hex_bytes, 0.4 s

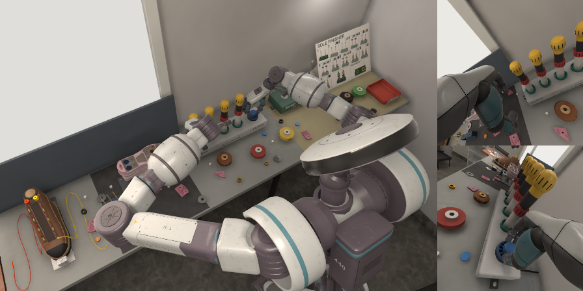R 199 1305 1158, 0 100 0, -97 0 -25, 29, tips 22 33 153, 33 82 154, 9 82 154. L -86 1141 840, 0 100 0, 59 0 -81, 35, tips 24 -20 139, 23 -96 141, 9 -54 93. Base. Camera 1403, 1 81 58, 100 -1 0

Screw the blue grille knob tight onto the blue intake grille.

80A8047FC8057F4FC4E6B81E85A7DD7FF7CC7F77F67CB7F0800800800800800800B4B800800800800800800800800800800800800
